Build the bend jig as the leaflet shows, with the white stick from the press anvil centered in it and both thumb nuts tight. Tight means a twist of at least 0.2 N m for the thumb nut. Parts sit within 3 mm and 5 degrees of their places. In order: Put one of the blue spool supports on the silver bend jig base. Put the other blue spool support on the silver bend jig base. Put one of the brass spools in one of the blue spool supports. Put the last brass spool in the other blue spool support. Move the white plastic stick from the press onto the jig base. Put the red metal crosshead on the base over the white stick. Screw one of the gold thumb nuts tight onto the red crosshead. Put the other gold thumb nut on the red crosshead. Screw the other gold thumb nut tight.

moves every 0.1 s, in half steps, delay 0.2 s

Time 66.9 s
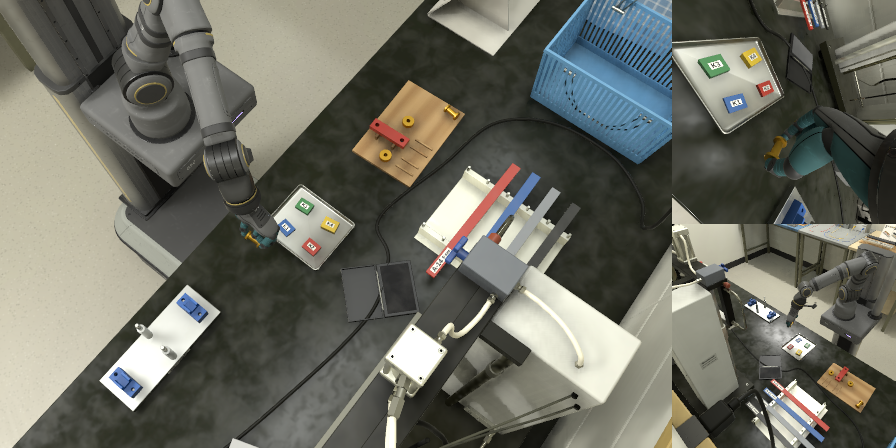C568 R458799357465593490581524447017t513519604i513559605m505537556e428724443

R398490396479510483500t501513497m500501499e459494441
R403492400479508483500i501488497m500501499e473500442
R419500419483508486500t501511498i502489498m500500499
R439508439487506490500t501510498i502490498
R464510463t501509498
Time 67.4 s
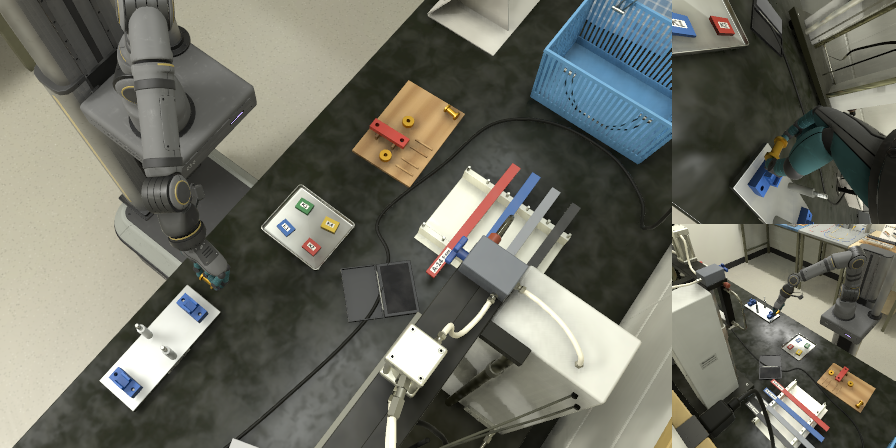C568 R438798336475595479580508440017t512519604i512559605m505538554e420722431

Rt501508498i501491498
Rt501507499i501492498
R499500498499500498500t500507499
hold
Rt501510498
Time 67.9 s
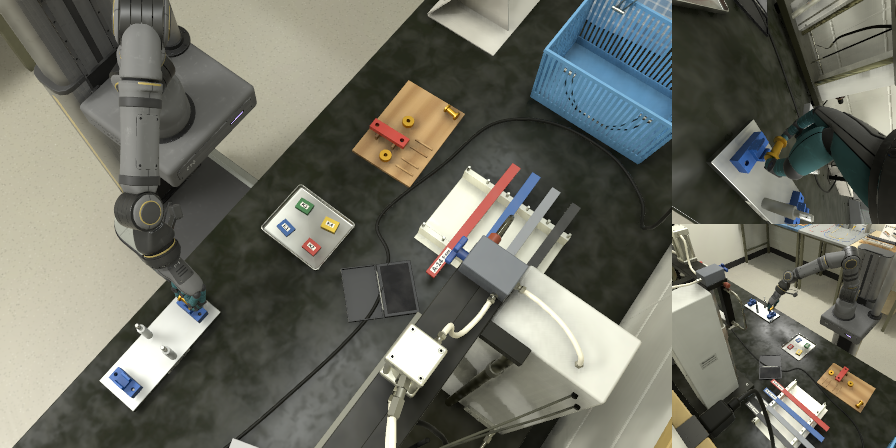C568 R430799328478594475578501438017t513519604i513559605m505538553e420723426

Rt501511498i501491498
hold
Rt501511498
R500500500
R501500502t501510498
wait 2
Rt501509498i501491498
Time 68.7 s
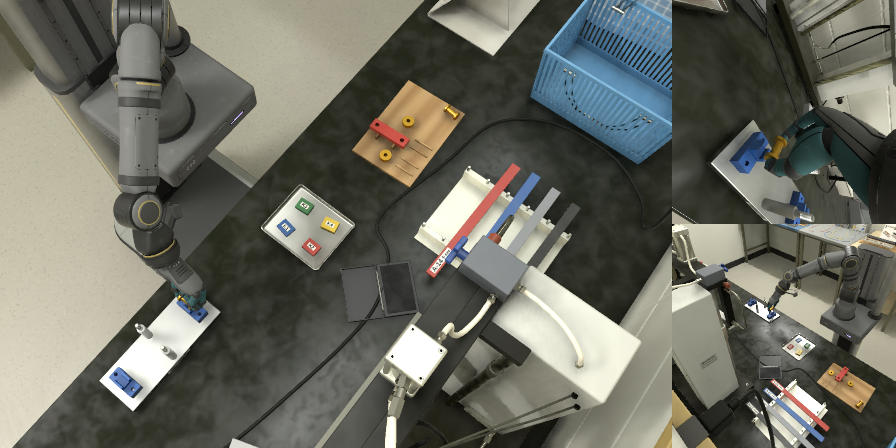C568 R430799328479594474578501438017t513519604i513558605m505538553e419722426

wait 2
R501502497
R501508497497500499500
R501512497497500497500
R499514498t501510498
R499514498497500497500
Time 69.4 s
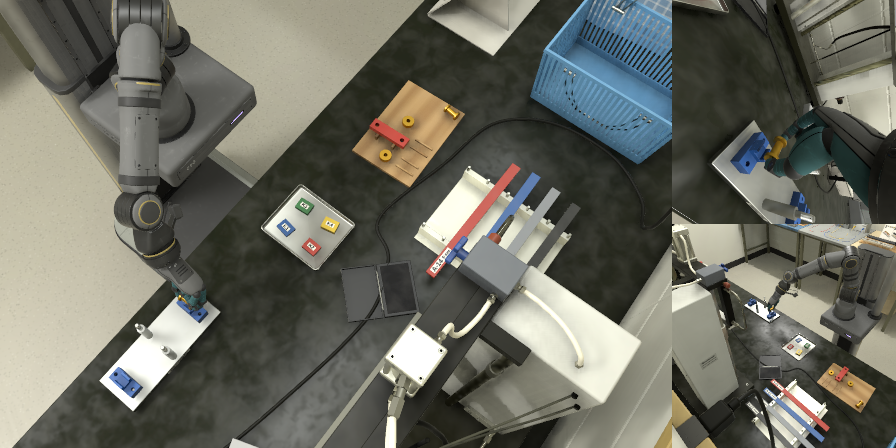C568 R430799328479594474578500438017t513519604i513558605m505538553e419722426

R499514498497498497500
R499516498
R499516498
R499516498499500498500
R499514498
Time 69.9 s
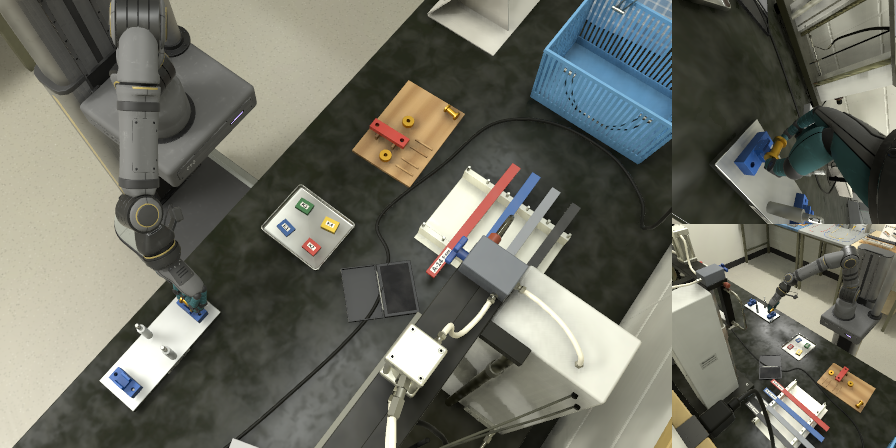C568 R430802328481594472579497438017t513519604i513558605m505538553e418723425

R499514498
R500510500
hold
hold
hold
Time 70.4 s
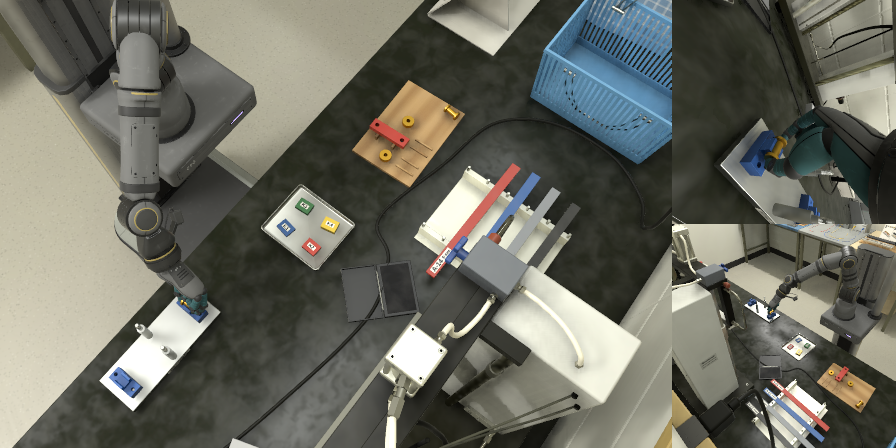C568 R430805328482594471579496438017t513519604i513558605m505538553e419723423

Rt501508499i501492499
Rt500503500i500497500
Rt500499500i500501500
Rt500498500
Rt500498500i500502500
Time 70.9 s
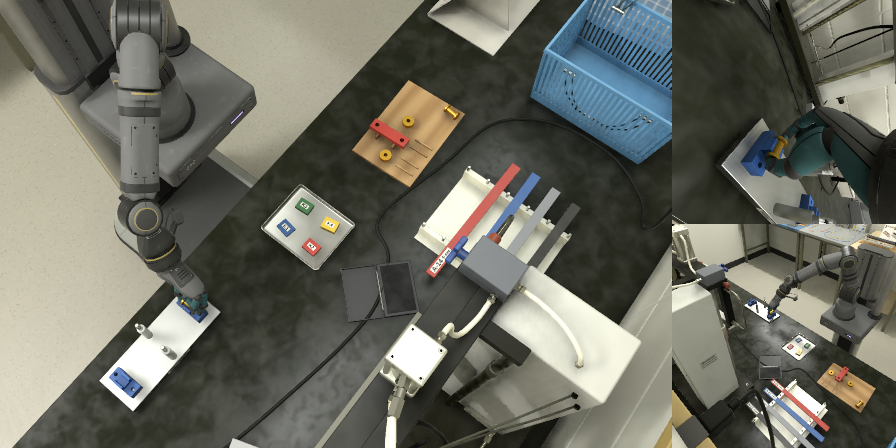C568 R430805328482594471579496438018t512519604i513559606m505538553e419723423

Rt500498500i500502500
Rt500497500i500503500
Rm500499502
Rt501498500i500502500m500499505
Rm500499506
Rm500499506
Rm500500504
Rm500500503
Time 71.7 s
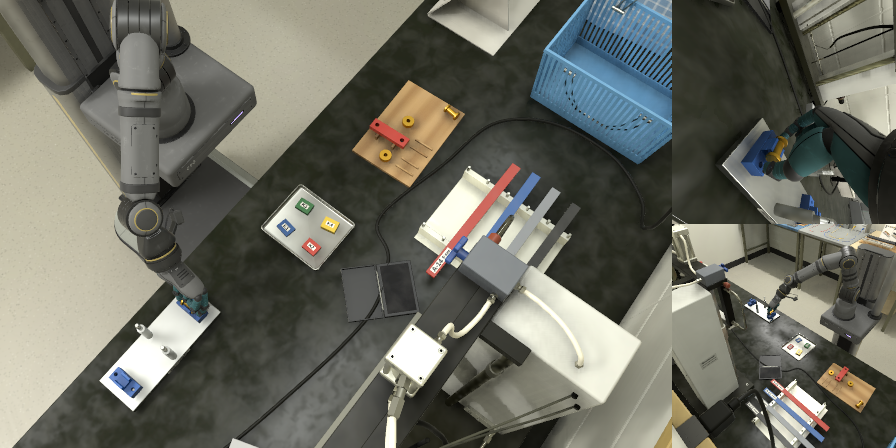C568 R430805328482594471579497438024t512514604i513564606m505537556e419723423

hold
hold
R503480501502500499500
R508460503503500497500t500498500i500503500
R516448513507500495500
R530450524508502494500t500498500
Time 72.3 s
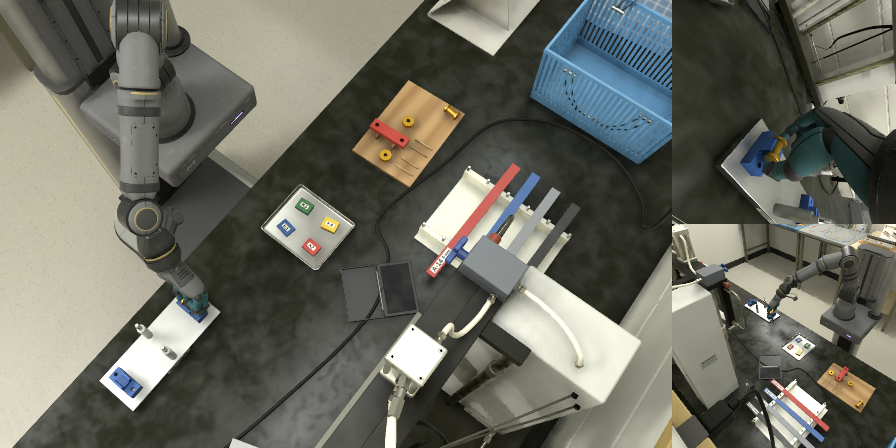C568 R430804328482594472579496438024t513514604i513564606m505536562e419723423

R551464543510502493500
R572482561511502491500
R591494574513502490500
R601502583513502490500
R605504587513502490500
